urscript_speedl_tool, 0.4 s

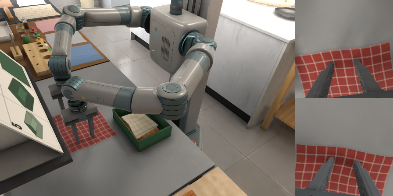R -327 747 784, 1 100 0, 85 -1 53, 50. L -231 747 634, 1 100 1, -84 1 -54, 52. Base. Camera 1549, 3 64 77, 100 -4 0

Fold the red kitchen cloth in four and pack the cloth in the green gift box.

speedl(in_tool([0.000, 0.000, 0.014, 0.00, 0.00, 0.00]), a=5) # right
rq_move(155) # right
speedl(in_tool([0.001, 0.000, 0.014, 0.00, 0.00, 0.00]), a=5) # left
rq_move(151) # left
set_base([0.000, 0.000, 0.000])
